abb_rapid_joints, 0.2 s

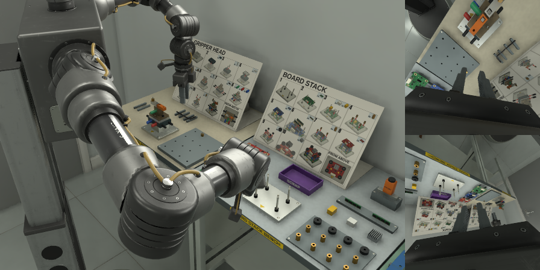R joints 53 80 -71 123 -42 12 55, 400 -310 1107, 19 68 -71, -97 26 -1, 21. L joints 92 48 -116 118 -68 -10 123, 424 323 1030, -1 0 -100, 57 82 0, 27. Torso joints 930. Base. Camera 97 -1057 1774, 23 81 -54, 96 -29 -1
T_ROB_R: MoveAbsJ [53.3,80.1,-71.1,123.3,-41.8,11.9,54.7], vmax, fine, tool0;
T_ROB_R: g_MoveTo 21.3;
T_ROB_L: MoveAbsJ [91.6,47.6,-116.1,118.2,-67.6,-10.4,123.3], vmax, fine, tool0;
T_ROB_L: g_MoveTo 27.5;
Set_torso [929.9];
Set_base [0.0,0.0,0.0];

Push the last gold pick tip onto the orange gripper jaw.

T_ROB_R: MoveAbsJ [53.3,80.0,-71.1,123.3,-41.8,11.9,54.8], vmax, fine, tool0;
T_ROB_L: MoveAbsJ [88.0,41.2,-115.1,109.9,-65.5,-10.3,122.0], vmax, fine, tool0;
T_ROB_L: g_MoveTo 24.5;
